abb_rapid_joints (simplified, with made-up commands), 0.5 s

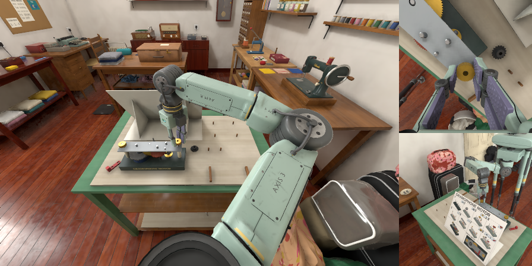R joints 58 104 -75 112 -72 98 20, 660 7 906, 0 0 -100, 61 -80 0, 26. Torso joints 579. Camera 239 -14 1315, 73 -12 -67, -16 -99 0
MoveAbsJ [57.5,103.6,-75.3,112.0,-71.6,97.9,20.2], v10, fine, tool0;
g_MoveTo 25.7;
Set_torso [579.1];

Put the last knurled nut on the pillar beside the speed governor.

MoveAbsJ [57.6,102.9,-76.3,112.6,-72.5,97.1,20.4], v20, fine, tool0;
g_MoveTo 17.7;
